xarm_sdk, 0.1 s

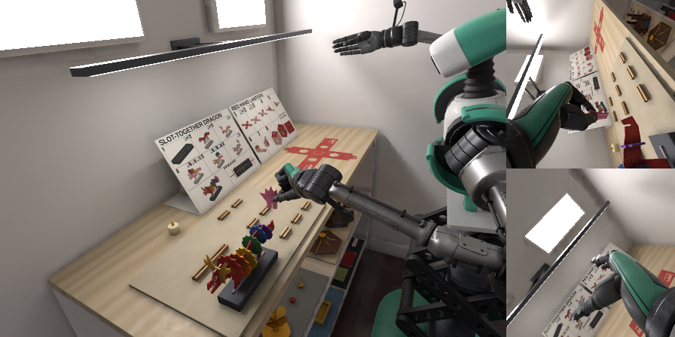R 469 -229 492, 82 56 -14, 56 -83 -2, 96, tips 15 -12 123, 21 106 124, 4 106 125, -13 107 122, -28 104 102. L 470 341 167, 76 1 -64, -14 98 -15, 0, tips 15 -40 124, 16 -54 126, 6 -45 65, -10 -43 57, -22 -41 52. Base. Camera 155 942 580, 49 -76 -43, -86 -50 -10
right.set_servo_cartesian([468.7, -229.1, 492.0, -170.0, -82.0, 24.4])
right.set_gripper_position(850)
right.move_thumb(15.0, -12.0, 123.1)
right.move_index(21.1, 105.6, 124.2)
right.move_middle(4.0, 106.3, 125.3)
right.move_ring(-12.5, 106.7, 121.6)
right.move_little(-28.1, 104.4, 102.2)
left.set_servo_cartesian([470.0, 340.8, 167.5, -166.8, 48.5, -161.7])
left.set_gripper_position(0)
left.move_thumb(14.6, -40.2, 124.5)
left.move_index(16.3, -53.5, 125.8)
left.move_middle(6.4, -44.9, 64.6)
left.move_ring(-10.0, -42.6, 57.3)
left.move_little(-21.7, -40.7, 52.2)
base.move(0.0, 0.0, 0.0)

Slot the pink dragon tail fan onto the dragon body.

right.set_servo_cartesian([468.8, -229.1, 491.8, -170.0, -81.9, 24.3])
left.set_servo_cartesian([463.8, 364.8, 161.1, -166.3, 48.1, -167.8])
left.move_thumb(15.6, -48.8, 121.8)
left.move_index(17.2, -45.0, 122.9)
left.move_middle(6.4, -45.0, 64.6)
left.move_ring(-10.1, -42.8, 57.1)
left.move_little(-21.4, -40.7, 52.2)
base.move(-0.1, 0.1, 0.0)
